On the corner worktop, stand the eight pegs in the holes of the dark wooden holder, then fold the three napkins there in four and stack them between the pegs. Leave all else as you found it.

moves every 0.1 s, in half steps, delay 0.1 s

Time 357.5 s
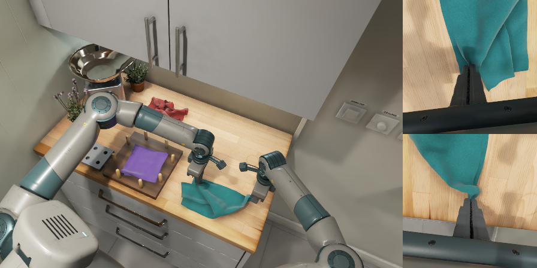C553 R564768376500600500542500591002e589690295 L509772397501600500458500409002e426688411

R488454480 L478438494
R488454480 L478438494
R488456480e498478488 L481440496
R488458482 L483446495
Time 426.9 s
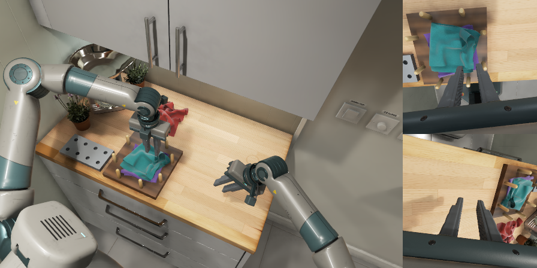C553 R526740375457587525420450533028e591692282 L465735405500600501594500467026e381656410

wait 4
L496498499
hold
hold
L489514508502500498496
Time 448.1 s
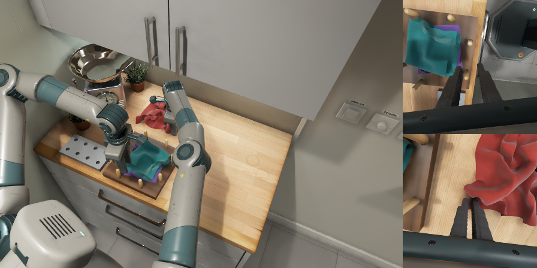C553 R481776459501600500525500597008e500701376 L443739390501600500485500401031e362668415

hold
hold
R499502494500500500500
hold
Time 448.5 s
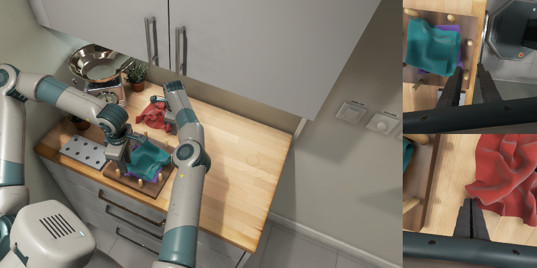C553 R481776459500600499525501597002e500701376 L443739390501600500485500401031e362668415

hold
hold
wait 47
R513492493503506504500
R524482489505512505500e545474489
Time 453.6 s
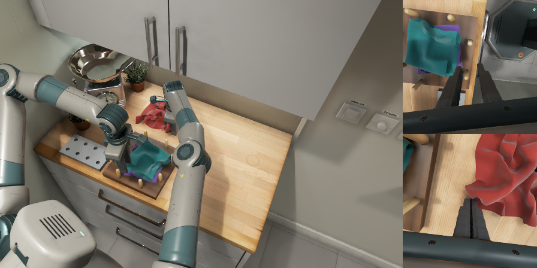C553 R481776459500600499525500597002e500701376 L443739390501600500485500401031e362668415

R536470487510516508500
R542462486510518510500
R542462484510518510500
R546466485510518510500
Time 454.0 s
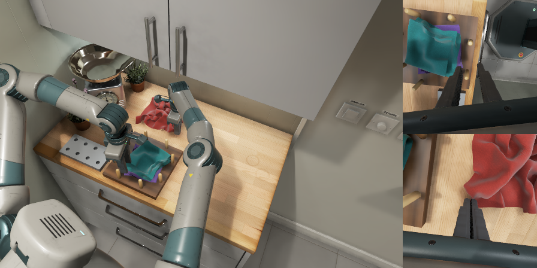C553 R485773458497600504532497595002e510695373 L443739390501600500485500401031e362668415

R552474484507514507500
R564480481505510505500
R573486478
R580490474
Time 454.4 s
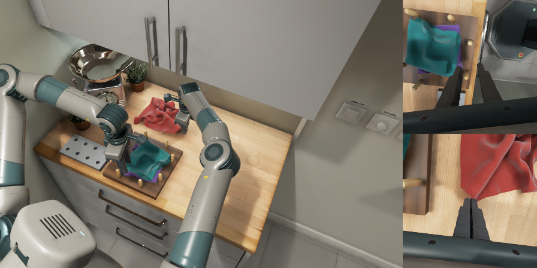C553 R493769456494599508540495592002e522690368 L443739390501600500485500401031e361668415

R584496471
R586498471
R586498471
R584498471
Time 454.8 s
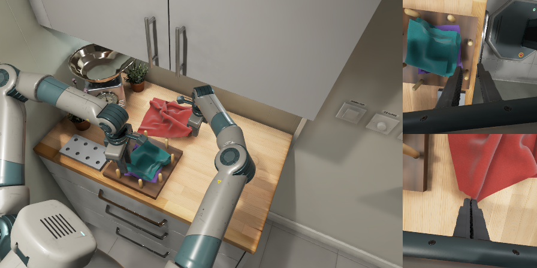C553 R506768452493599509541494591002e533688364 L443739390501600500485500401031e362668415

R584498471
R584498471
R586498469
R586498469e543502471
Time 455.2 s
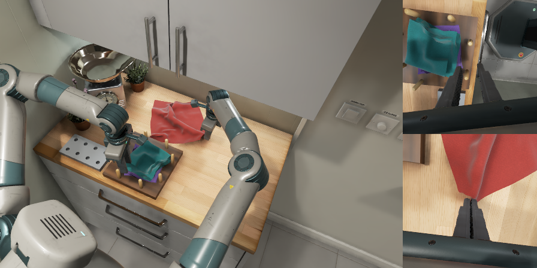C553 R519768448493599509541495591002e542688359 L443739390501600500485500401031e362668415

R583498467
R583496465500502500500
R580496462498504500500
R580496460498508500500
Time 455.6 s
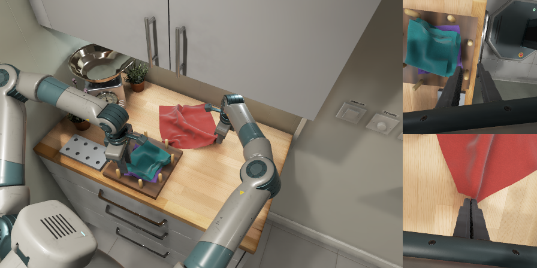C553 R533768443493599509541495591002e550688353 L443739390501600500485500401031e362668415

R579498458498510498500
R579498456500512498500
R577498454500512498500
R576498452500512500500
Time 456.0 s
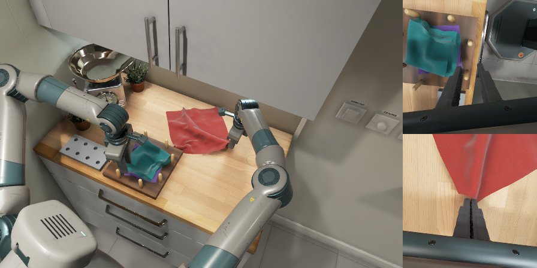C553 R545767437494599508545495589002e557687347 L443739390501600500485500401031e362668415

R574498449498512500500e539498458
R570498443498512500500e539496458
R563496439498512500500e539492451
R554496432498512500500
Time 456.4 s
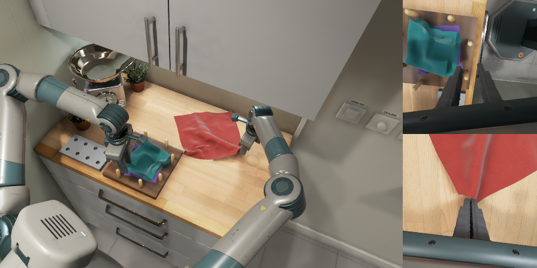C553 R557767430494599509551495586002e564686339 L443739390501600500485500401031e362668415

R547496428496510499500
R538498423495506497500
R527496421495502497500
R519496421495500495500
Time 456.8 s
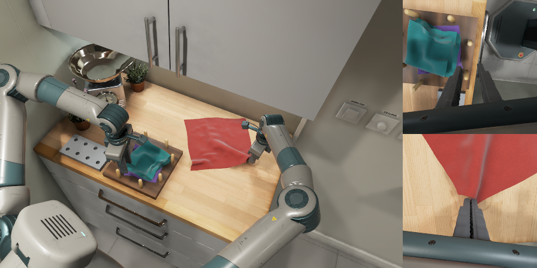C553 R566767419495600508556496583002e571684329 L443739390501600500485500401031e362668415

R510496418493500497500
R505496420493500497500
R500496418493500497500
R498496419493500497500e522484445
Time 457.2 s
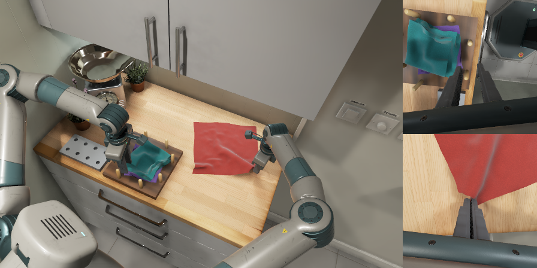C553 R568767406497600505556497583002e577682319 L443739390501600500485500401031e362668415

R498496417493500495500e520484447
R496496417e520490447
R497496423493500497500e523504449
R499498433e523516453
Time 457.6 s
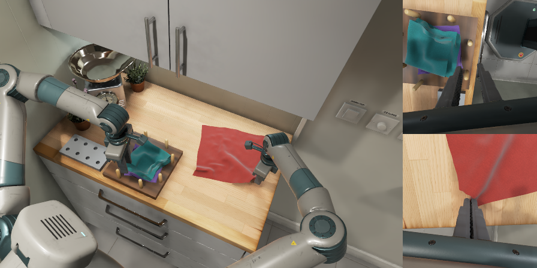C553 R568767394499600502555499583002e581680310 L443739390501600500485500401031e362668415

R497498454496500499500e517518470
hold
hold
R497498496
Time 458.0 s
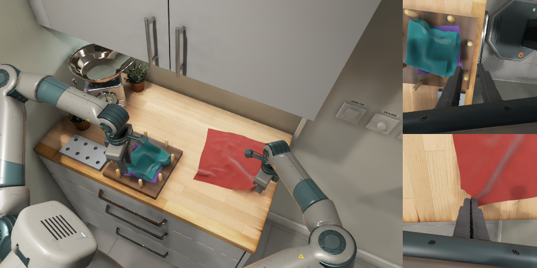C553 R568767385500600500556500583002e584682303 L443739390501600500485500401031e362668415

hold
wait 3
R496496501
hold
hold
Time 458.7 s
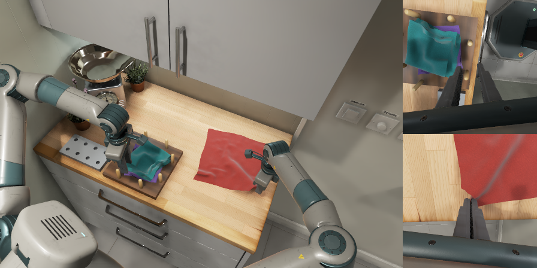C553 R568767385500600500556500583002e584682303 L443739390501600500485500401031e362668415

hold
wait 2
L516500501500502500500
L538504505
R498498498 L565506510500504500500
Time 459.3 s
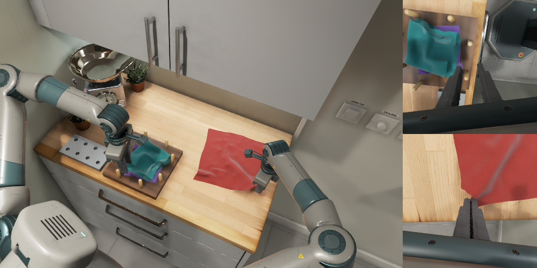C553 R568766385500600500556500583002e584682303 L443739390501600500485500401031e362668415

L584510512500504500500
L596510514500506500500e597504507
L601512515500506500500
L601510515500506500500
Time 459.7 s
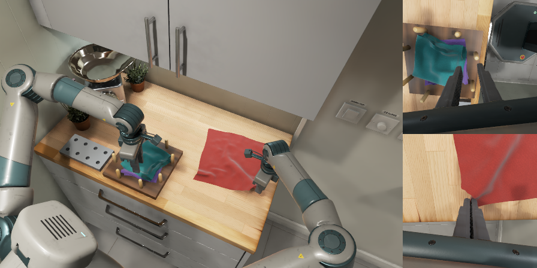C553 R568767385500600500556500583002e584682303 L455740392500600500482500402031e374669417

L601510515
L601510515502504500500
L601512515502506498500
L601518515502506498500
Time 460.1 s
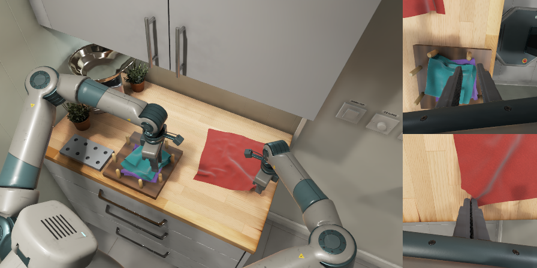C553 R568767385500600500556500583002e584682303 L472742395499600499480499402031e390670416

L596524514502506498500
L586530514
L574534514502504498497
L564540514500504498497e563528490
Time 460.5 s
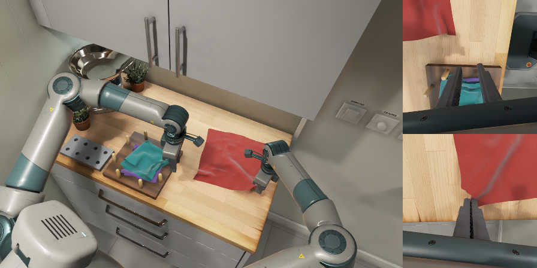C553 R568767385500600500556500583002e584681303 L487746397499600499477499403031e405673415

L556546514e557530491
L551550512e553534492
L547554511502502500500e550542494
L545556512
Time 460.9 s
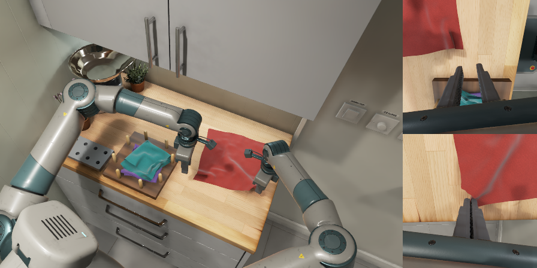C553 R568767385500600500556500583002e584682303 L497753399499600499475499403028e414678413

L543556512
L540552508502502498500
L534546508
L522530506
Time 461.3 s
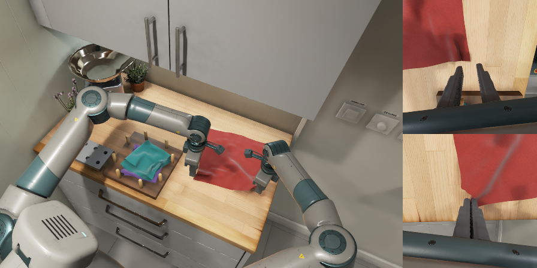C553 R568767385500600500556500583002e584682303 L505762401499600500474499403028e421684412

L511516504
hold
hold
L498498498500500500500
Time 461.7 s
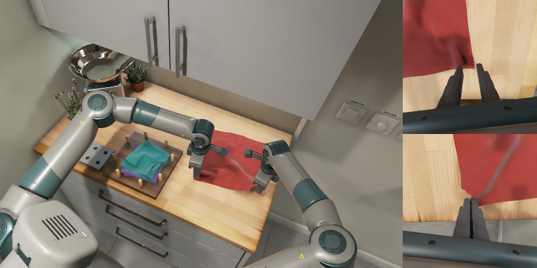C553 R568767385500600500556500583002e584682303 L508766402500600500474500404028e424687412

hold
hold
L500516500
L500532500
L500542502
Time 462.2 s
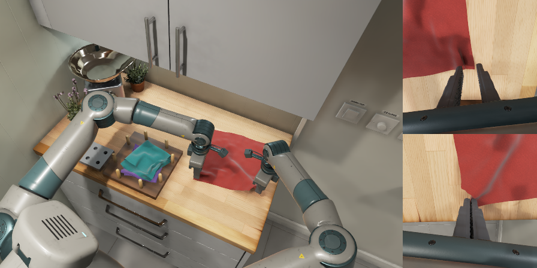C553 R568767385500600500556500583002e584682303 L508767402500600500474500404028e424688412

L500540502
L500530500
L500524498
L498518498
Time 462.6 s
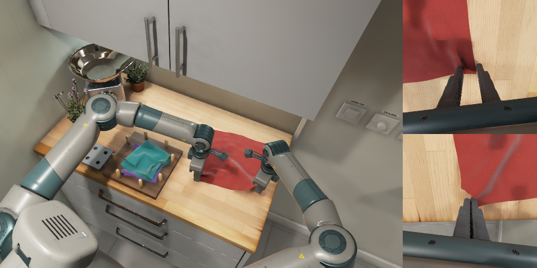C553 R568767385500600500556500583002e584682303 L509774402499600500474499404028e425692412

L498516498
hold
hold
hold
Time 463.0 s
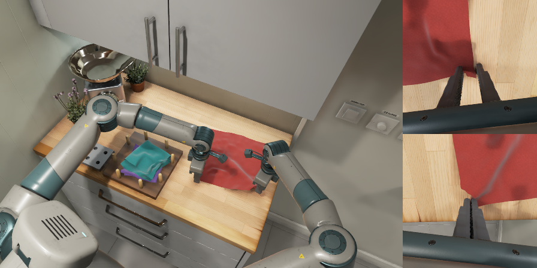C553 R568766385500600500556500583002e584682303 L509776402500600500474500404028e426693412

L496502499500500500494
hold
hold
hold
L496502499500500500493
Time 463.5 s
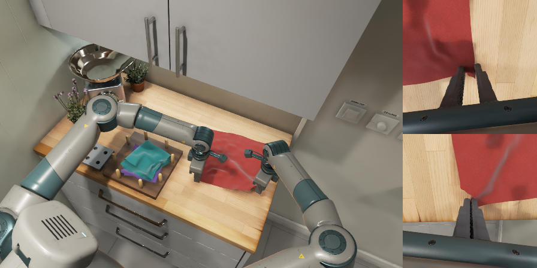C553 R568767385500600500556500583002e584682303 L509776402500600500474500404022e425693412

hold
hold
hold
L496502499500500500494
hold
